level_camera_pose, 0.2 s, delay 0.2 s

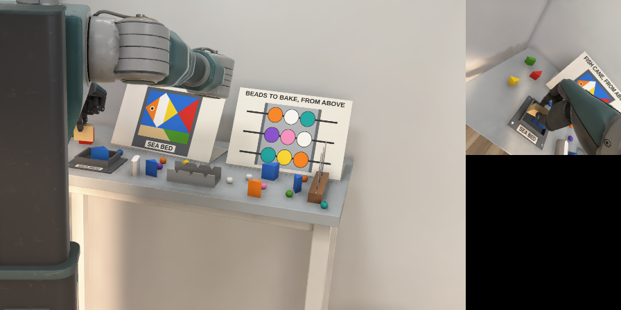R -348 504 1602, -1 100 -2, 12 2 99, 4, tips 15 32 124, 16 57 125, 7 45 63, -10 42 56, -22 42 51. Base. Camera 606, 2 33 94, 100 -6 0
R413626651499600498512502599004t500500500i500500500m500500500r500500500l500500500 B500500500

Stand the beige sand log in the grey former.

R415632646500600496527503596000t501511497i501490496l501499501
